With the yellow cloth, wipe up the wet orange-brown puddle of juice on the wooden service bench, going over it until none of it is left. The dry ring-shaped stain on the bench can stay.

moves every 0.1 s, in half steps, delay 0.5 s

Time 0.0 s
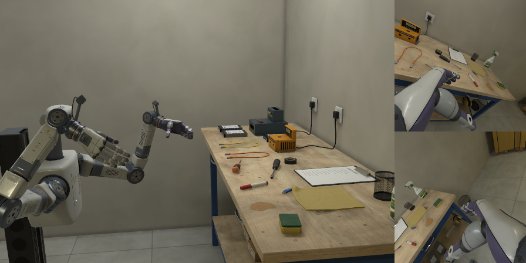C513 R433588588573547549544522413096t515488623i521606624m504606625r487607622l472604602e348619542 L476613738524539411403503475096t515512623i521394624m504394625r487393622l472396602e410673779

hold
R500498500 L500498500
R500492500e500492500 L500492500e500492500
R500482500e500482500 L500482500e500482500
R500472500e502472499 L500472500e500472500
R500464500e502464499 L500464500e500464500
R500456500e500456500 L500456500e500456500
R500448500e496446502 L500448500e502448499
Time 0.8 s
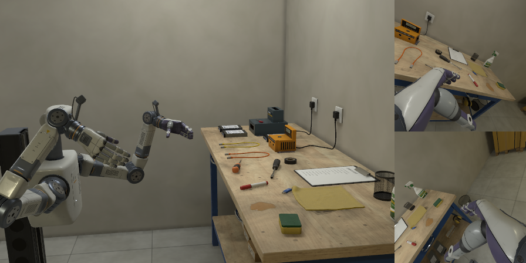C513 R433588588573547549544522413096t515488623i521606624m504606625r487607622l472604602e348619542 L476612738524539411403503475096t515512623i521394624m504394625r487393622l472396602e410673779

R500440500e493440503 L500440500e504442500
R500444500e495444502 L500444500e503446501
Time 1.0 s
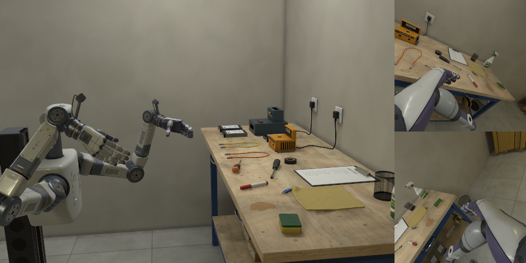C513 R433586588573547549544522413096t515488623i521606624m504606625r487607622l472604602e348618542 L476610738524539411403503475096t515512623i521394624m504394625r487393622l472396602e410671779

R500450500e500450500 L500450500e501450502
R500452500e500452500 L500452500e500452500
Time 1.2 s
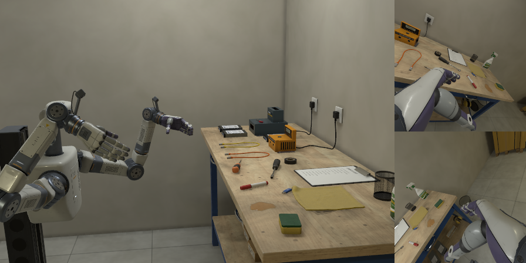C513 R433582588573547549544522413096t515488623i521606624m504606625r487607622l472604602e348614542 L476607738524539411403503475096t515512623i521394624m504394625r487393622l472396602e410668779

R500450500e500452500 L500450500e500452500
R500452500e500454500 L500452500e500454500
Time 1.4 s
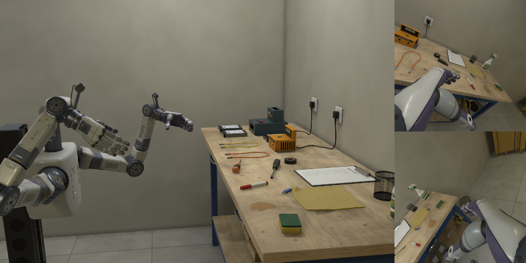C513 R433576588573547549544522413096t515488623i521606624m504606625r487607622l472604602e347606543 L476600738524539411403503475096t515512623i521394624m504394625r487393622l472396602e411660779

R500456500e502458499 L500458500e500458500
R500460500e500460500 L500460500e500460500
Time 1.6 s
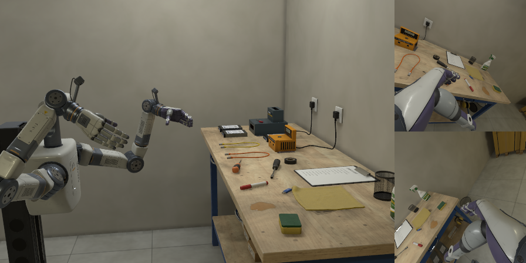C513 R433572588573547549544522413096t515488623i521606624m504606625r487607622l472604602e347604543 L476596738524539411403503475096t515512623i521394624m504394625r487393622l472396602e411658779

R500462500e500462500 L500462500e500462500
R500460500e498460501 L500460500e500460500
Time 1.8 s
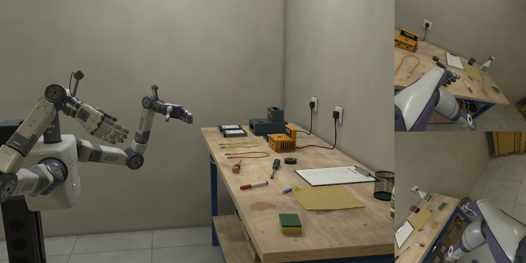C513 R433567588573547549544522413096t515488623i521606624m504606625r487607622l472604602e347599543 L476592738524539411403503475096t515512623i521394624m504394625r487393622l472396602e411653779

R500462500e502462499 L500462500e498462501
R500458500e500458500 L500458500e500458500
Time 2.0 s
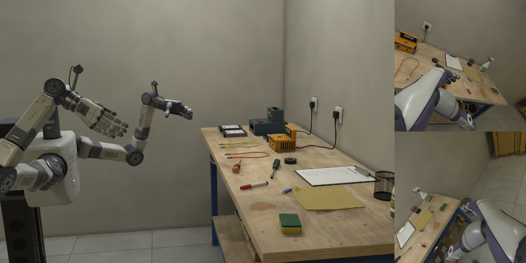C513 R433562588573547549544522413096t515488623i521606624m504606625r487607622l472604602e347594543 L476587738524539411403503475096t515512623i521394624m504394625r487393622l472396602e411648779

R500458500e500458500 L500458500e500458500
R500456500e498456501 L500456500e500456500
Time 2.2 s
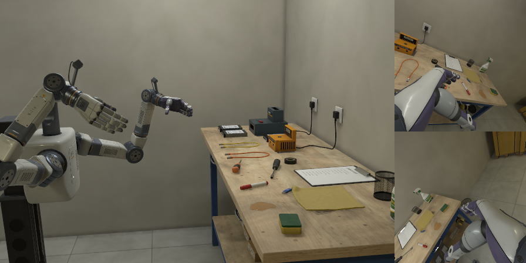C513 R433559588573547549544522413096t515488623i521606624m504606625r487607622l472604602e347591543 L476583738524539411403503475096t515512623i521394624m504394625r487393622l472396602e411644779

R500456500e500456500 L500456500e500456500
R500458500e500458500 L500458500e500458500
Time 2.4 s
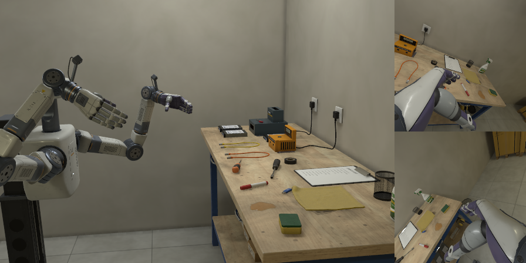C513 R433555588573547549544522413096t515488623i521606624m504606625r487607622l472604602e347587543 L476579738524539411403503475096t515512623i521394624m504394625r487393622l472396602e411641779

R500460500e502460499 L500460500e499460498
R500458500e502458499 L500458500e500458500
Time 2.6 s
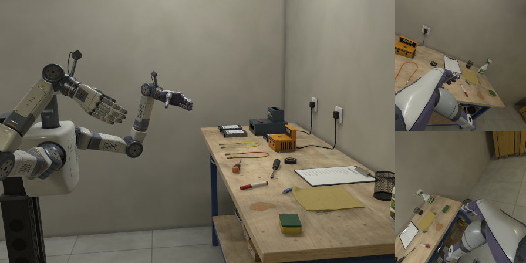C513 R433550588573547549544522413096t515488623i521606624m504606625r487607622l472604602e347581543 L476575738524539411403503475096t515512623i521394624m504394625r487393622l472396602e411635779

R500456500e500458500 L500458500e500458500
R500458500e500458500 L500458500e500458500
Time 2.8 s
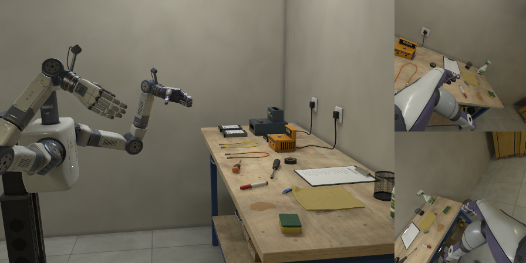C513 R433547588573547549544522413096t515488623i521606624m504606625r487607622l472604602e347579543 L476571738524539411403503475096t515512623i521394624m504394625r487393622l472396602e411633779

R500456500e498456501 L500456500e500456500
R500458500e501458497 L500458500e498458501
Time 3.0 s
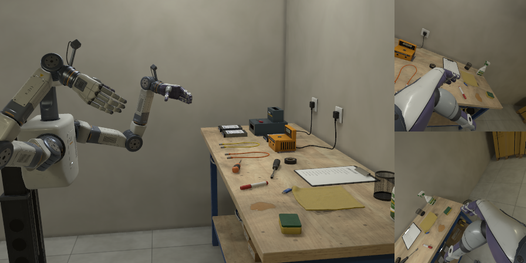C513 R433542588573547549544522413096t515488623i521606624m504606625r487607622l472604602e347573543 L476566738524539411403503475096t515512623i521394624m504394625r487393622l472396602e411627779

R500456500e502456499 L500456500e498456501
R500454500e502456499 L500454500e500454500
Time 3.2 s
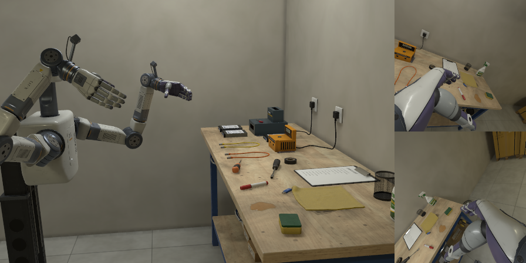C513 R433539588573547549544522413096t515488623i521606624m504606625r487607622l472604602e347571543 L476563738524539411403503475096t515512623i521394624m504394625r487393622l472396602e411625779

R500454500e500454500 L500452500e502454499
R500456500e500456500 L500456500e500456500
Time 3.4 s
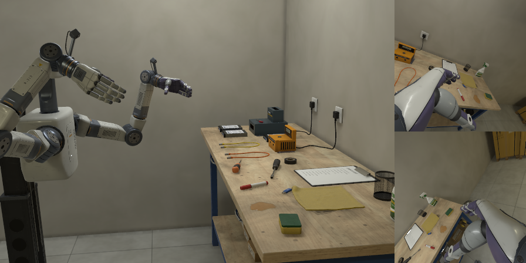C513 R433534588573547549544522413096t515488623i521606624m504606625r487607622l472604602e347565543 L476558738524539411403503475096t515512623i521394624m504394625r487393622l472396602e411619779

R500456500e500456500 L500458500e500456500
R500458500e500458500 L500458500e500458500
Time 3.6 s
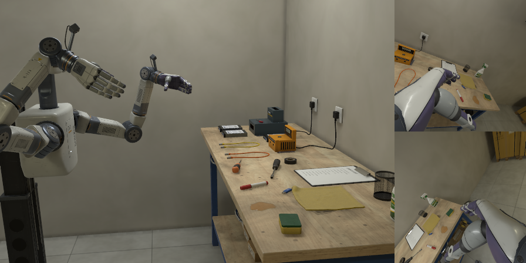C513 R433531588573547549544522413096t515488623i521606624m504606625r487607622l472604602e347562543 L476555738524539411403503475096t515512623i521394624m504394625r487393622l472396602e411616779

R500460500e502460499 L500460500e500460500
R500468500e505468496 L500466500e496466500
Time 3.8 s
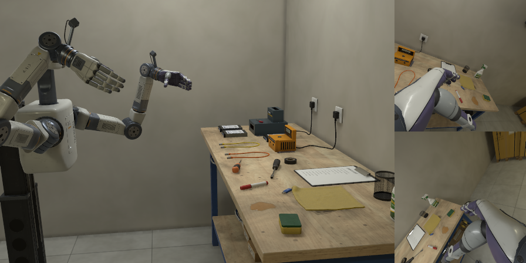C513 R433526588573547549544522413096t515488623i521606624m504606625r487607622l472604602e347558543 L476551738524539411403503475096t515512623i521394624m504394625r487393622l472396602e411612779

R500476500e507478495 L500476500e496476500
R500488500 L500486500e496488500
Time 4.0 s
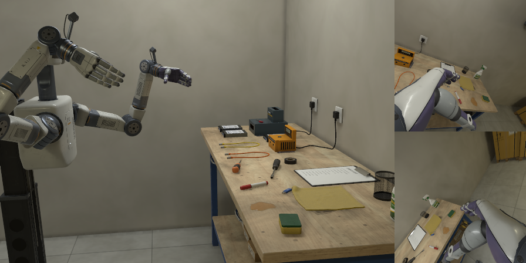C513 R433522588573547549544522413096t515488623i521606624m504606625r487607622l472604602e347554543 L476546738524539411403503475096t515512623i521394624m504394625r487393622l472396602e411608779

hold
hold
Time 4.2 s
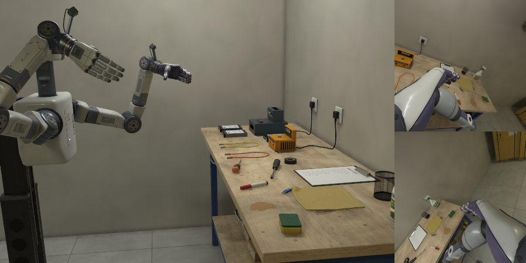C513 R433518588573547549544522413096t515488623i521606624m504606625r487607622l472604602e347550543 L476542738524539411403503475096t515512623i521394624m504394625r487393622l472396602e411604779

L500500500
hold
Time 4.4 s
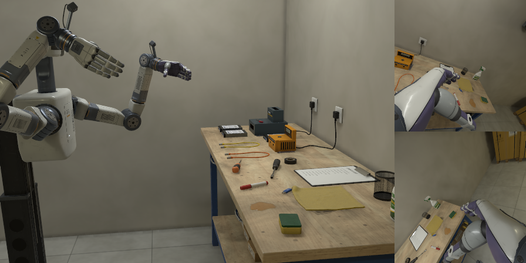C513 R433514588574547549544522413096t515488623i521606624m504606625r487607622l472604602e348545543 L476539738524539411403503475096t515512623i521394624m504394625r487393622l472396602e410599779

hold
B502500500
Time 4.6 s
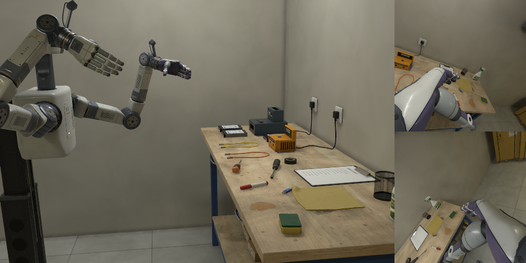C513 R433514588573547549544522413096t515488623i521606624m504606625r487607622l472604602e348545542 L476538738524539411403503475096t515512623i521394624m504394625r487393622l472396602e410599779

B509500500
B519500500
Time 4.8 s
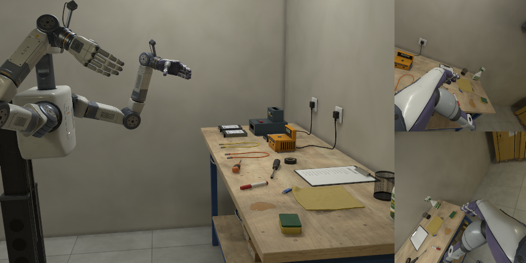C513 R433514588573547549544522413096t515488623i521606624m504606625r487607622l472604602e348545542 L476539738524539411403503475096t515512623i521394624m504394625r487393622l472396602e410599779

B531500499
B541500499
